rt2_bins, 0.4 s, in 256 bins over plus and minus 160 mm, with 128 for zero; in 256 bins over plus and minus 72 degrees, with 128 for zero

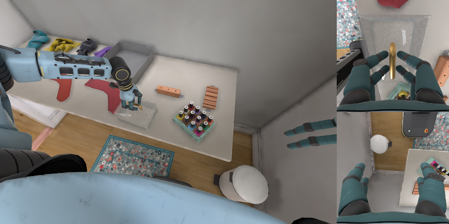R 316 -367 292, 0 0 -100, 0 100 0, 112, tips 19 -66 131, 19 66 131, -19 66 131, -19 -66 131. L 441 250 104, -1 0 -100, 99 -13 0, 17, tips 19 16 131, 19 -17 131, -19 -15 131, -19 15 131. Base. Camera 120 -12 636, 51 14 -85, 23 -97 -2

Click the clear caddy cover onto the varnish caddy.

0 128 128 128 128 128 128 0 128 128 128 128 128 128 128 128 128 128 128 128 128 128 127 128 128 128 243 128 124 128 128 132 128 128 132 128 128 124 128 128 128 128
